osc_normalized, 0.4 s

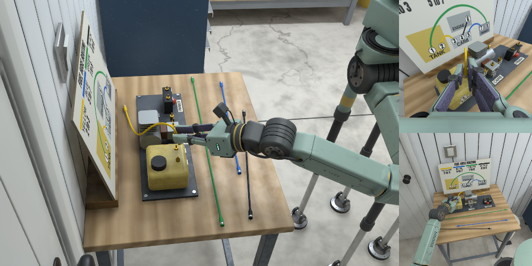R 785 -37 128, 58 -71 -40, -80 -59 -13, 9. Base. Camera 1091 602 845, -34 -62 -70, -90 44 5

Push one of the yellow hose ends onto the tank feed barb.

[-0.036, -0.030, 0.002, -0.311, -0.167, 0.373, 0.99, 0.000, 0.000, 0.000]
